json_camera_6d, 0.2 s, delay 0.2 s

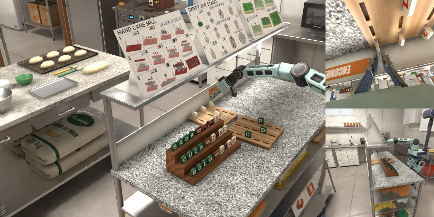R 306 -71 2111, -46 47 75, -67 38 -64, 15. Base. Camera 1046, -4 -88 -48
{"arm": {"position": [0.306, -0.071, 2.111], "rotation": [0.586, 0.798, -0.144, -0.669, 0.376, -0.641], "gripper": 0.015}, "base": [0.000, 0.000, 0.000]}

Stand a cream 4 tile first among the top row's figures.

{"arm": {"position": [0.307, -0.063, 2.115], "rotation": [0.585, 0.798, -0.145, -0.671, 0.375, -0.640], "gripper": 0.025}, "base": [0.000, 0.000, 0.000]}
